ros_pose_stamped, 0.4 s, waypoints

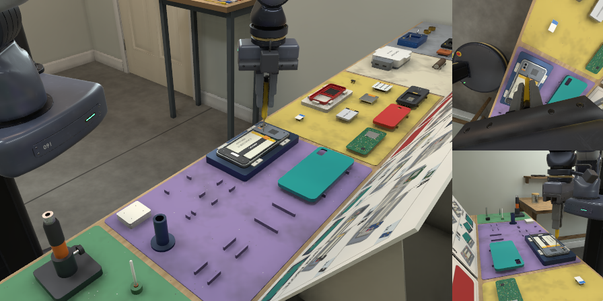R 510 230 100, 0 0 -100, 92 39 0, 11. Base. Camera 713 -456 449, -33 77 -55, 92 38 -1
pose: {position: {x: 0.5095, y: 0.2305, z: 0.1003}, orientation: {x: -0.551, y: -0.835, z: -0.001, w: 0.001}}
gripper: {position: 0.0112}
base: {forward: 0.0000, left: 0.0000, turn_left: 0.000}

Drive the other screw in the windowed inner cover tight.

pose: {position: {x: 0.5111, y: 0.2323, z: 0.1005}, orientation: {x: -0.115, y: -0.993, z: 0.001, w: 0.001}}
gripper: {position: 0.0002}
base: {forward: -0.0001, left: -0.0002, turn_left: 0.000}
